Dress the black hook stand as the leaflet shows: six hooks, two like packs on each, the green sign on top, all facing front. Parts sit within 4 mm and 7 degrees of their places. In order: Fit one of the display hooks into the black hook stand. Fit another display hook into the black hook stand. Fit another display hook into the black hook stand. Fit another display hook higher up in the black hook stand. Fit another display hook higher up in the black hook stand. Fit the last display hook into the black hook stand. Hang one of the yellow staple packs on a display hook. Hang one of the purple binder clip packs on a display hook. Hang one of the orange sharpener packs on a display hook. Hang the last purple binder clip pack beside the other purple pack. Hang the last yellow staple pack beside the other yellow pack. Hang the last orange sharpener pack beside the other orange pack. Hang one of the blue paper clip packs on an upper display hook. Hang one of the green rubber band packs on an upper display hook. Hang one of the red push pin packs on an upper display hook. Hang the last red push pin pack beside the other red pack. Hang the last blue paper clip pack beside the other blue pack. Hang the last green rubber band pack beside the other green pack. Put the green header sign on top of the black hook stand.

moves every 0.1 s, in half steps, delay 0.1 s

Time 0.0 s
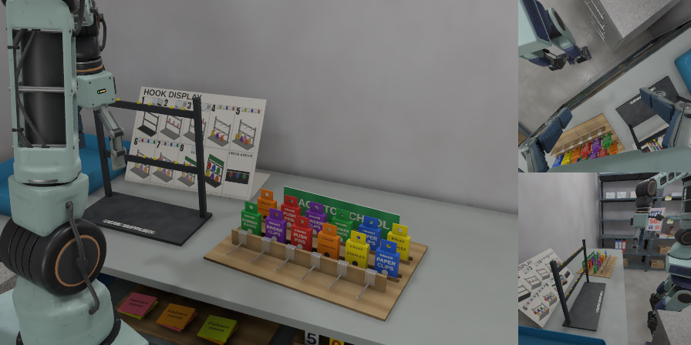C526 R419622512500600500430500571138e434523430

hold
B500502505
B499506519
B498512536
B498517551
B497521561
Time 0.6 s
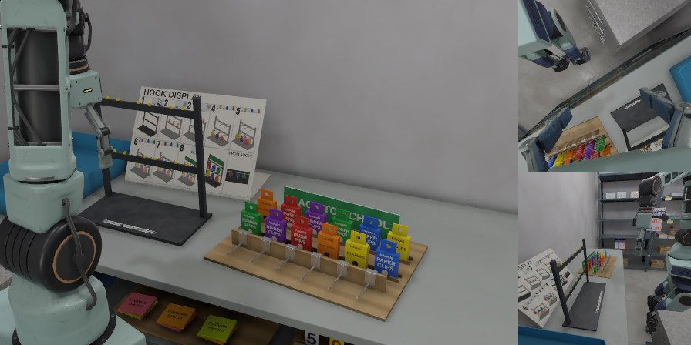C526 R405622514500600500423500564138e428523433

B497522565
B497521562
B498518553
B498513539
B499507521
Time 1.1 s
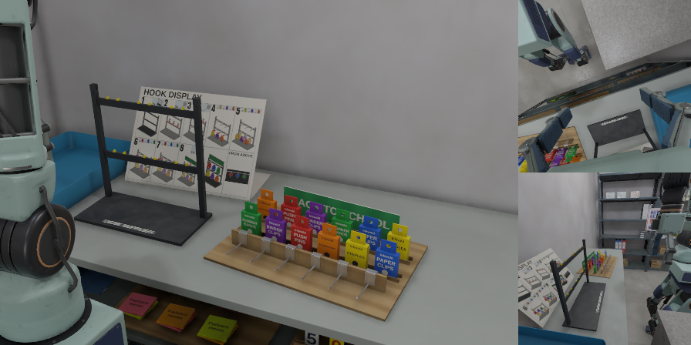C526 R375622514501600500411501546138e413523440

hold
hold
hold
hold
hold
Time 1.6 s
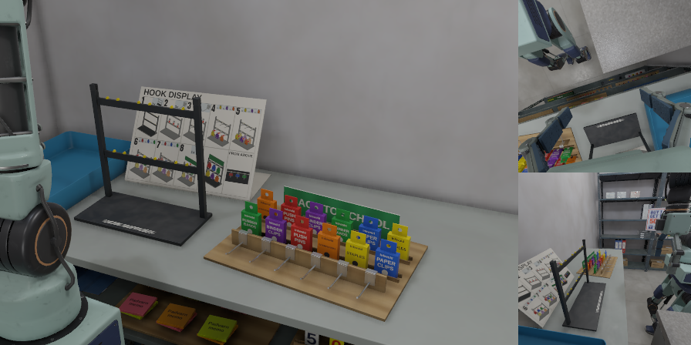C526 R374622514500600500411500546138e413523440

R500502500
R500508500e500508500
R500520500e500520500
R500530500e500530500
R500536500e500538500
R500544500e500542502
